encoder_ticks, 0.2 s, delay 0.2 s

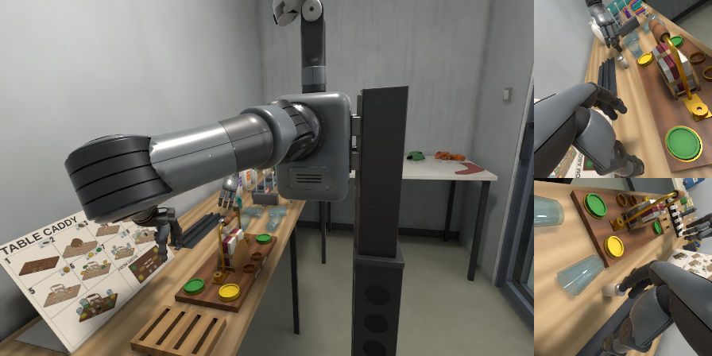R joints 8 75 -22 116 92 -61 -87, 484 -317 126, 38 -11 -92, -24 95 -22, 70, tips 17 4 124, 28 90 125, 6 90 125, -16 90 121. L joints 51 79 -70 126 92 -38 -25, 458 140 151, -2 -1 -100, -24 97 0, 72, tips 17 -2 123, 28 -90 125, 6 -91 124, -13 -40 66. Torso joints 738. Base. Camera -45 722 545, 30 -91 -27, -95 -29 -6
2134,2905,1799,3365,3093,1355,1059,70,17,4,124,28,90,125,6,90,125,-16,90,121,2628,2945,1247,3482,3093,1613,1759,72,17,-2,123,28,-90,125,6,-91,124,-13,-40,66,738,0,0,2048

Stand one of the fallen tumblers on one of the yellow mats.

1972,2954,1895,3304,3145,1464,1065,70,17,3,124,28,90,125,6,90,125,-17,90,121,2628,2946,1247,3483,3093,1614,1759,73,17,-2,123,28,-91,125,6,-92,124,-13,-40,67,738,0,0,2048
